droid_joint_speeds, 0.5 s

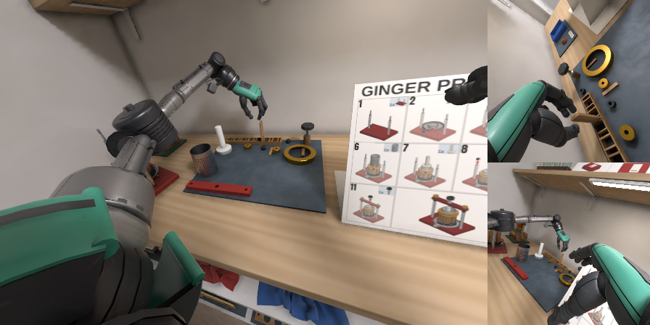R joints 92 62 -48 133 110 -43 20, 375 1 272, -4 64 -77, 49 68 54, 96, tips 15 -12 123, 21 106 124, 4 106 125, -13 107 122, -28 104 102. L joints 118 61 -91 44 121 -83 -82, 619 505 140, 23 11 -97, -46 89 0, 18, tips 15 -30 125, 24 -63 126, 6 -64 126, -10 -40 66, -22 -39 60. Torso joints 160. Base. Head 46 26. Camera 170 66 366, 51 64 -57, 70 -70 -17

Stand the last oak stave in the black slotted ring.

[0.00, 0.00, 0.00, 0.00, 0.00, 0.00, -0.01, 0.00, 0.000, 0.000, 0.000, 0.000, 0.000, 0.000, 0.000, 0.000, 0.000, 0.000, 0.000, 0.000, 0.000, 0.000, 0.000, -0.06, -0.15, 0.01, -0.18, 0.03, 0.00, -0.08, 0.81, 0.000, 0.000, 0.000, 0.000, 0.000, 0.000, 0.000, 0.000, 0.000, 0.000, 0.000, 0.000, 0.000, 0.000, 0.000, 0.000, 0.000, 0.000, 0.000, 0.00, 0.00]
